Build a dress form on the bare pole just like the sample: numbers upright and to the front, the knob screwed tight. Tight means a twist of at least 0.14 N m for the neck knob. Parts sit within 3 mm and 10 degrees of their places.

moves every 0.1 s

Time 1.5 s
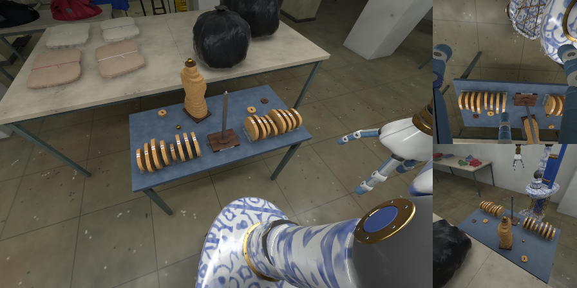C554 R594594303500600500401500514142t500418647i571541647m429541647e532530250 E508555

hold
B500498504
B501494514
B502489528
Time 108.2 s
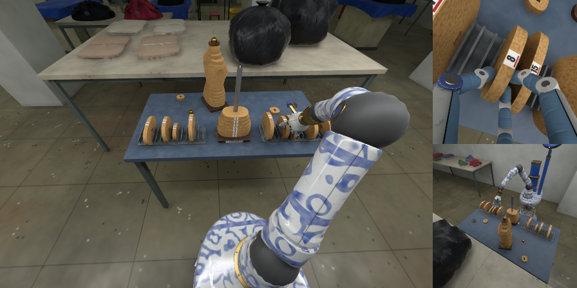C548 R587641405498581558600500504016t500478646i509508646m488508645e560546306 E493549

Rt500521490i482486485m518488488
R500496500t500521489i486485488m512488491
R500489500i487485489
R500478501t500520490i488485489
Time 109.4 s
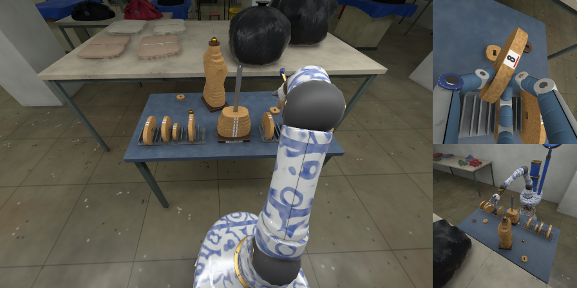C548 R580613432526563573595498468010t500478646i505506644m493506643e537545315 E493549

R483490533526514501500
R483486519527511504500
R484480505526509507500t500522489i493482490m507487493
R482472494525508511500
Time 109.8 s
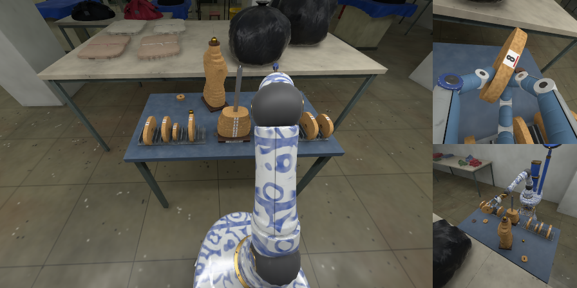C548 R573606442537535586587520455010t500478646i505506644m493506643e526548318 E493549

R479466486524507515500i494482491m506486494
R477461480523506517500
R475458476522506518500
R473456473521506519500
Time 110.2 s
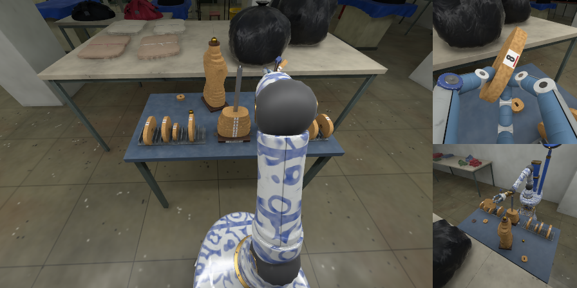C548 R563588434539513591573555460010t500477646i505505644m493505643e525541306 E493549

R471456470519507520500i494482492m504486494
R468458467518507520500
R465461464518506520500
R460466465517506520500
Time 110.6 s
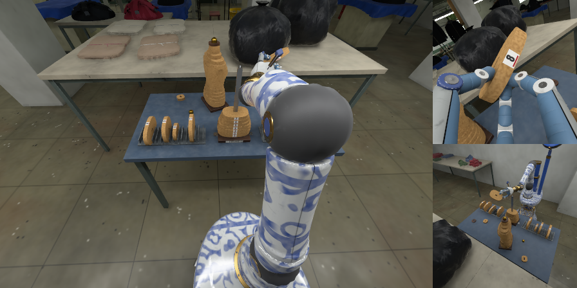C548 R549570419546501589549583474010t500477646i505505644m493505643e525534290 E493549

R454471467516507519500i495483492m503485494
R447479472515507519500
R441488478515508519500
R444498485513508517500
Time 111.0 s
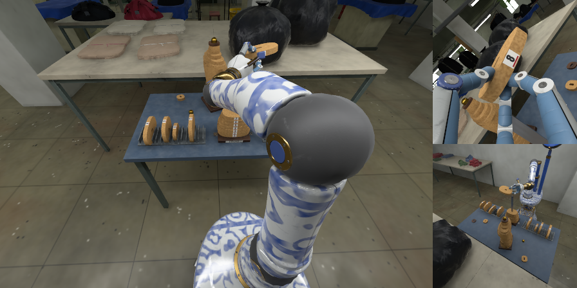C548 R528560406556495583520598492010t500477646i505505644m493505643e522533284 E493549

R453510491510507514500t500524488
R469515495507505509500
R485514498
R496510500501501501500
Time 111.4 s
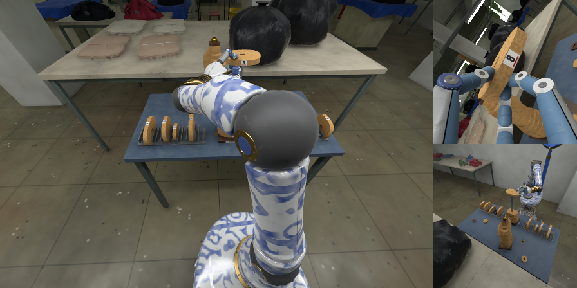C548 R514565403562494578506600502010t500477646i505505644m493505643e515536290 E493549

hold
hold
hold
R500501500499499500500
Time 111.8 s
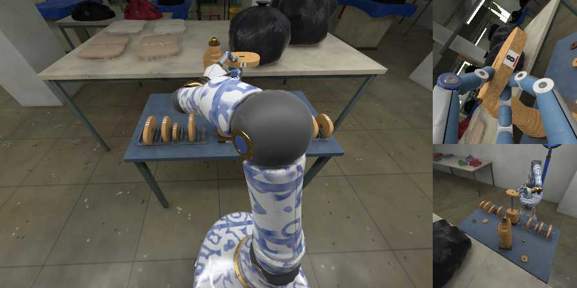C548 R514566403562495578506600502010t500477646i505505644m493505643e514536291 E493549

R500503500498498500500
R500506500498497501500
R500509500499497501500
R501512500499498501500
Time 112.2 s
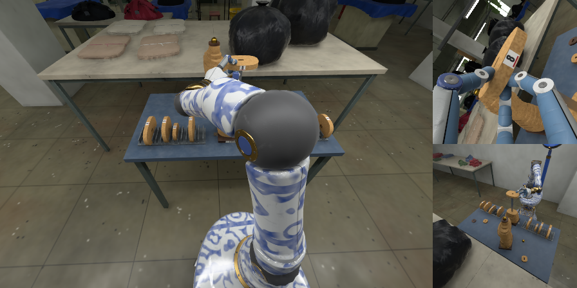C548 R514569403559497580505600500010t500477646i505505644m493505643e515535290 E493549

R501516500t500519491i494491494m505493496
R500522501t500507498i499496499m501496499
R500530501t500499500i501500500m499500500e487506510
R500540500t500498500i501500500m499500500
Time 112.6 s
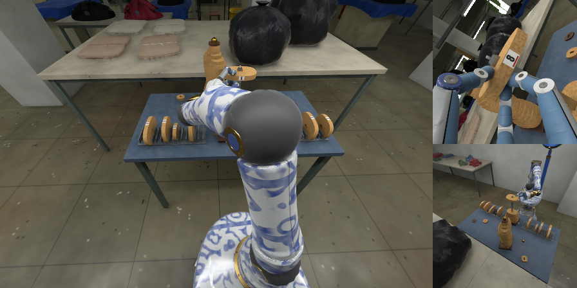C548 R514581403559497581504600500013t500475647i506506645m492506644e512537293 E493549

R500548500t500498500i502500500m498500500
R500552501i502501500m498501500
R500553500t500495499i508503500m492504500
R500551500t500492499i518508501m487507502
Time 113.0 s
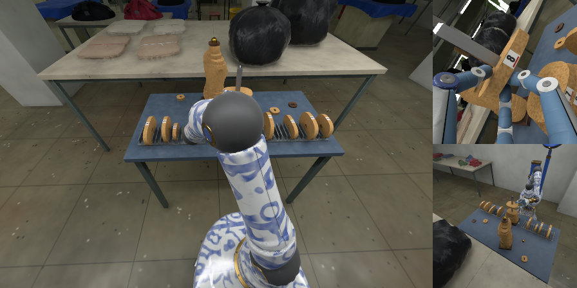C548 R514603403559497581505600500022t500471646i510508645m487508644e504543302 E493549

R500546500t500495499i516507501
R500533500t500500501i510504501m492504502
R500519500t500503500i504501501
R500508500t500504500
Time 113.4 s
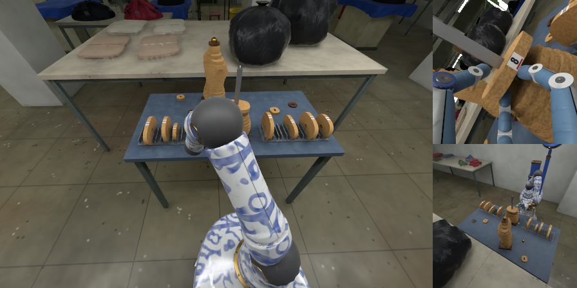C548 R514615403559497581505600501040t500470646i523514646m477512646e498550310 E493549

Rt500503500
Rm499502500
Rm499502501
Rm499502501
R500500499m499502501
R499500495
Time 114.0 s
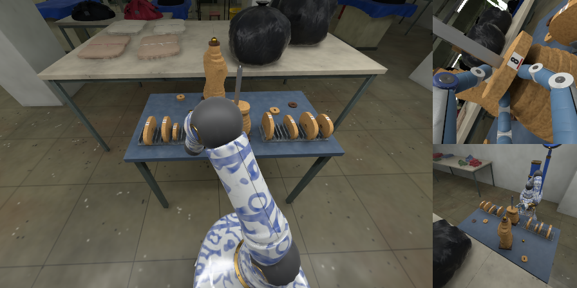C548 R514616403559497581504600500040t500472647i524514646m476513647e498550310 E493549

R497500490m500502500
R495499483
R495499476499501499500m501500500
R503499475494502497500m500499500
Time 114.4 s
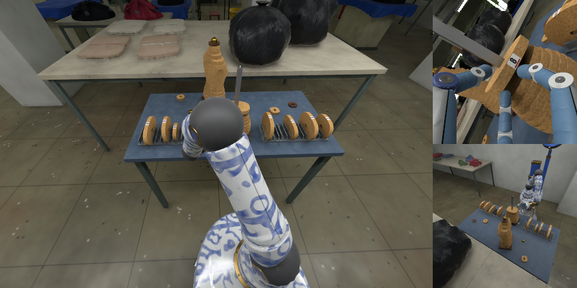C548 R512615395559497581505600500040t500472647i524514646m476515647e498548307 E493549

R514501479489502494500
R530502488484502489500
R542502497480501486500
R550503505479500485500
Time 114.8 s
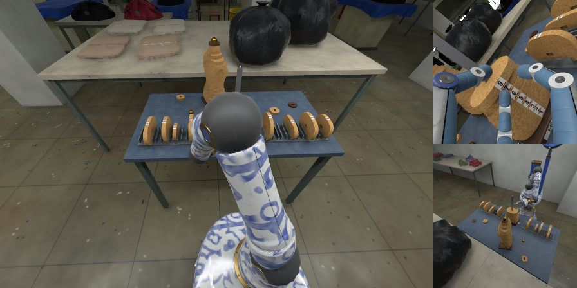C548 R524617390561507579520595477040t500472647i524514646m476514647e505543302 E493549

R552502510478499484500
R553501513478498484500
R553500515479496484500
R552499517479494484500
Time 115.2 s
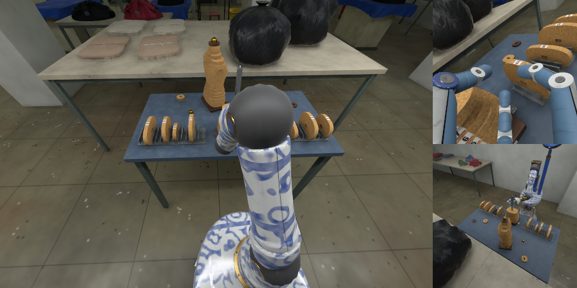C548 R547618395562517577542575449040t500472647i524514646m476514647e514540301 E493549

R552498519479494484500
R552498520479493484500
R552500522479492484500
R553503525479491485500
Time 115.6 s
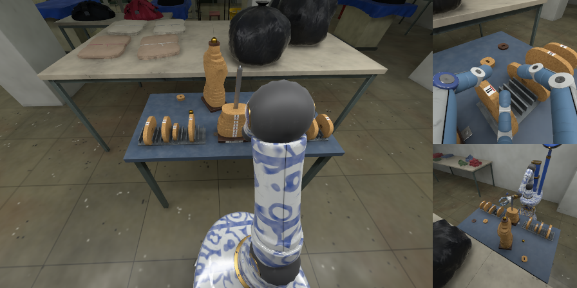C548 R569618404560527575562543435040t500472647i524514646m476514647e522540304 E493549

R552506528479490486500e510511523
R552508530480490486500
R552509530480489487500
R552507528479488490500
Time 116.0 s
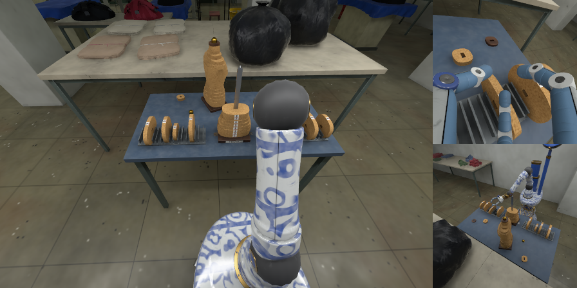C548 R592623417556539574578508437040t500472647i524514646m476514647e527546316 E493549

R551502522478487494500
R551498512477486497500
R552495501477485500500
R552493489479483504500
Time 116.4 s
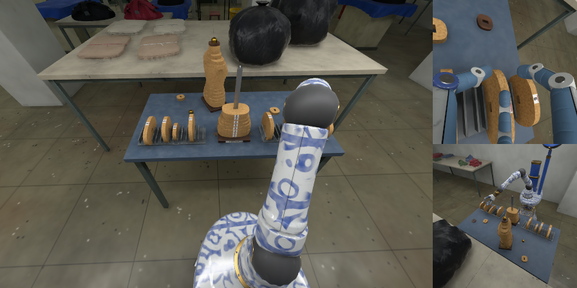C548 R614624423544561566588484456040t500472647i524514646m476514647e547550319 E493549

R551492479482482507500
R549493470487479510500
R544498466491478512500
R537502468495480512500
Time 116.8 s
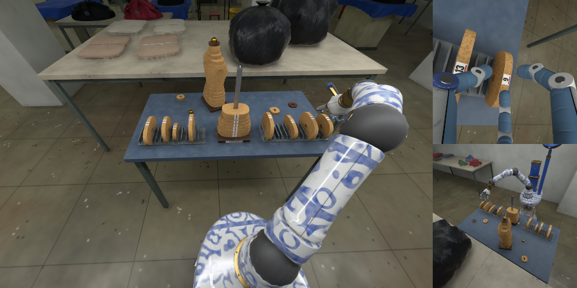C548 R634623411517579559598489487040t500472647i524514646m476514647e575556310 E493549

R527507475498483511500
R516509486500489507500
R507509496
R501505500500499501500
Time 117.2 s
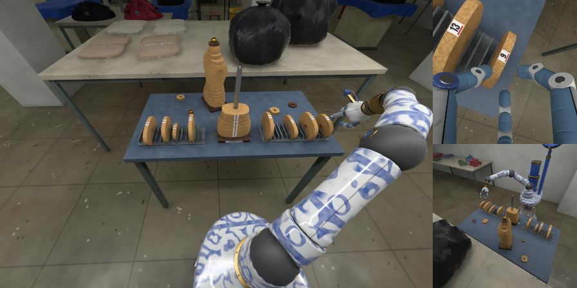C548 R641627404499581559600499503040t500472647i524514646m476514647e587565307 E493549

hold
R500500500
hold
hold
hold
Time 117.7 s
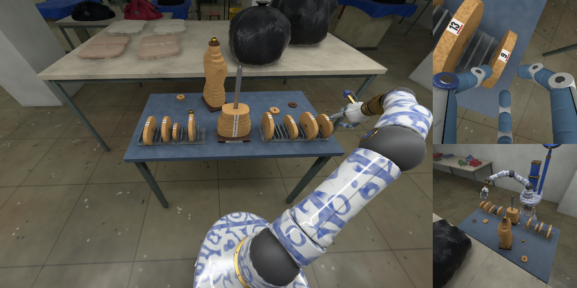C548 R641627404498581559600499504040t500472647i524514646m476514647e587566308 E493549

R499505502500500501500
R499510504
R499514505
R499516504
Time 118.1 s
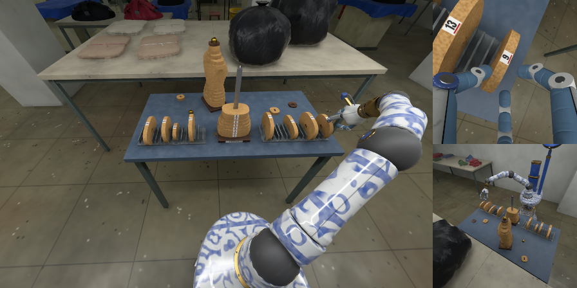C548 R641632406498581559600500504040t500472647i524514646m476514647e588567309 E493549

R499517504
R500516504
R500514503
R500511503
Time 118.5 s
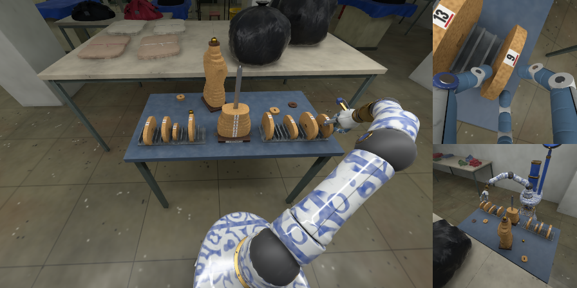C548 R640639407498581559600500504040t500472647i524514646m476514647e589570310 E493549

R500506502
hold
hold
Rt500503500i498499500m503498500
Rt500505500i496498500m505497500
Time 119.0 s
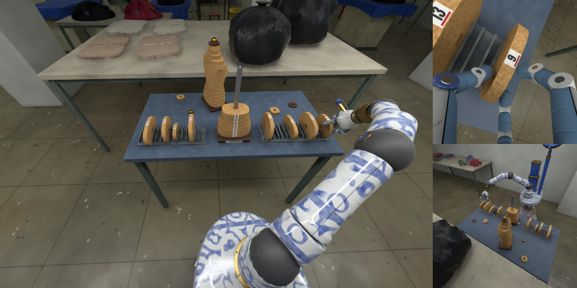C548 R641640408498581559600500504037t500474647i523513646m477513647e589571311 E493549

Rt500505500
Rt500505500i496498500m505497500
Rt500505500i496498500m505497500
Rt500505500i496498500m505497500
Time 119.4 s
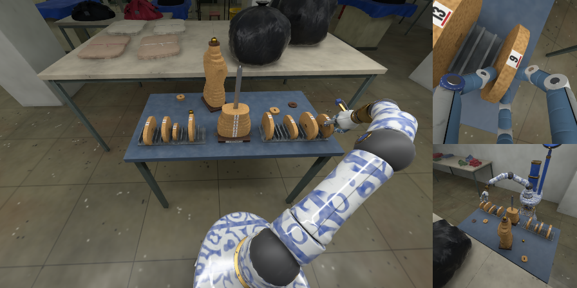C548 R641640408498581559600500504026t500479647i519511647m482510647e589571311 E493549

Rt500500499i496497500m501499500
Rt500499499i496497500
Ri495496500
Ri495497500m500500499
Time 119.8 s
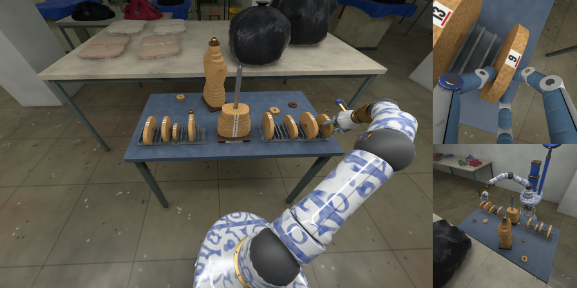C548 R641640408498581559600500504024t500477647i515509647m483510647e589571311 E493549

Ri495496499
Rt500504498i495496497m506496497
Rt500512495i488491492m515491493
R500498500t500519491i481487486m522487487
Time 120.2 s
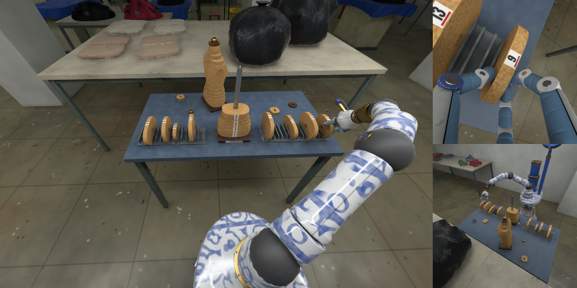C548 R640640408498581559600500504014t500478646i508507645m491507644e589571311 E493549

R500492500t500521490i481486486
R499484500t500521490i487487490m511488492
R498473501t500519491i484487488m514489489
R496465505501503499500
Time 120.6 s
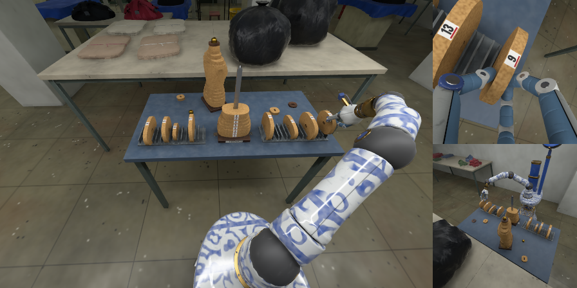C548 R640631408498581559600500503011t500479646i505507644m494507643e588569311 E493549

R488461514503508498500
R478461524505513497500
R470466535507518496500
R463474542510522496500
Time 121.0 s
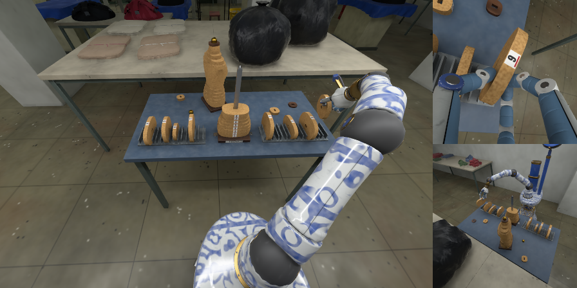C548 R630615420516575564598496481010t500479646i505507643m494507643e576560313 E493549

R457485544515522496500
R453494542519521497500
R452500535522518499500
R452502528524515501500
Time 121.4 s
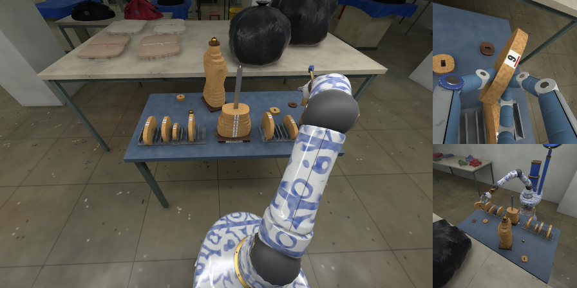C548 R611612437537554575588504453010t500479646i505507643m494507643e555553320 E493549

R453498515525512504500
R453492505526510506500
R455482493525509509500
R454474486524508512500
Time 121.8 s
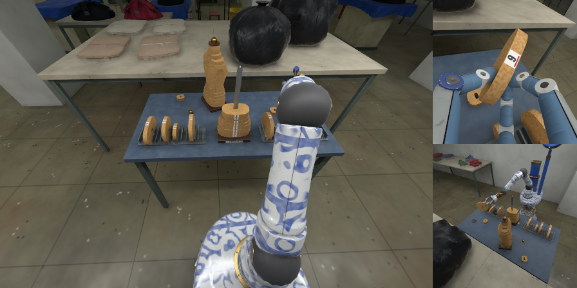C548 R591606438545529585578534448010t500479646i505507643m494507643e539549319 E493549

R453467480522508514500
R452465478521507515500
R453464476520506515500
R455463474519506516500
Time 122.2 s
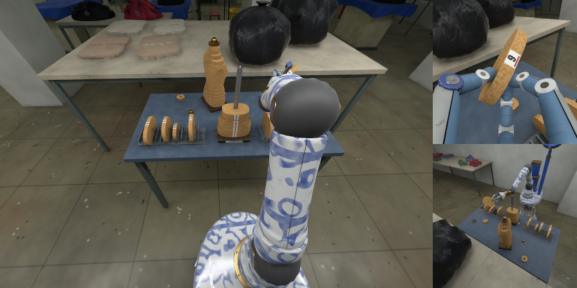C548 R570590427549512587562565456010t500479646i505507643m494507643e531540306 E493549

R455462473518505516500
R454463472517505515500
R453464472517505515500
R452465472517504516500
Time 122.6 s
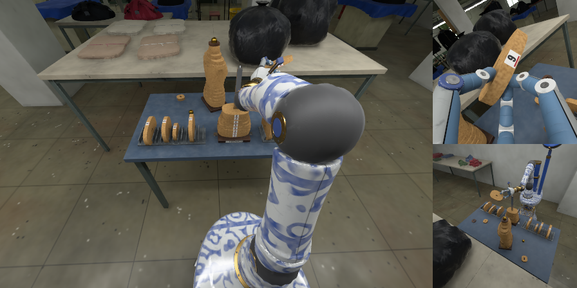C548 R551573414553501585541587473010t500479646i505507643m494507643e527534291 E493549

R451468474516503516500
R448471477516504516500
R442477481515504516500
R441486485513503515500
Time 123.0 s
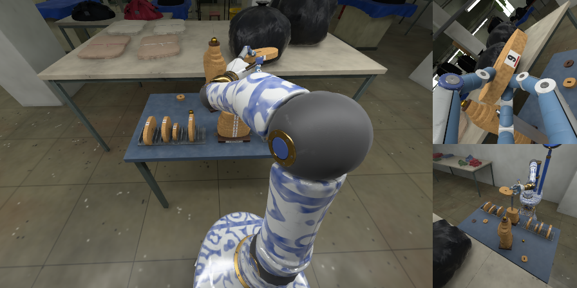C548 R527562404558495581517598493010t500479646i505507643m494507643e525533285 E493549

R449498490510503512500
R460508495507503509500
R477512498504502505500
R491511500
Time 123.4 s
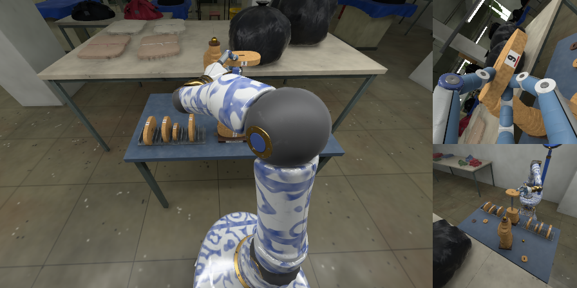C548 R514565401561495579506600502010t500479646i505507643m494507643e519535290 E493549

hold
hold
R500500500
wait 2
R501501500500500501500
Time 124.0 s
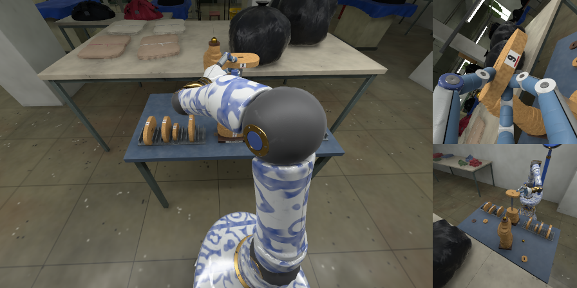C548 R513566402561495579506600502010t500479646i505507643m494507643e518535291 E493549

R501502500501500501500
R501505500501501501500
R500509500501501501500
R500512501
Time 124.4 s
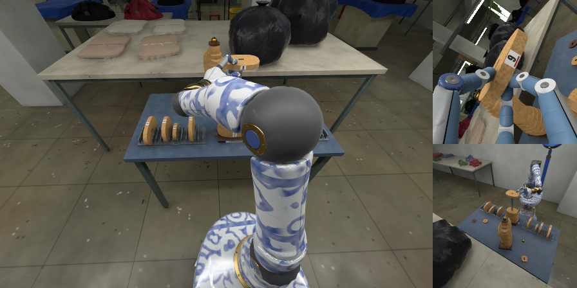C548 R514568402562495578505600503010t500479646i505507643m494507643e517536293 E493549

R500514501t500515493i489490491m511491492
R500519500t500505498i496497497m504497498
R500524500t500499500i501500500m499500500e492504507
R500535500t500499500i501501500m499501500
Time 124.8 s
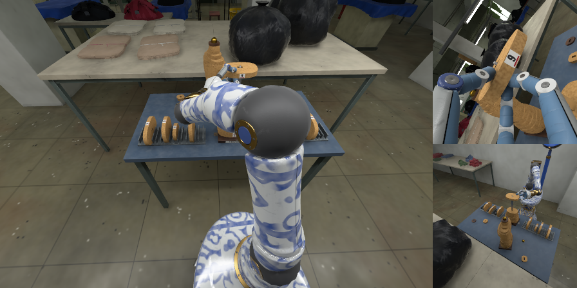C548 R514576402562494578505600504013t500477646i506508644m493507643e515537296 E493549

R499544500t500499500i501501500m498501500
R500550501499500501500t500498500i502501500m498501500
R500550500t500495500i507503501m493503501
R500548500t500493500i516506502m488505502
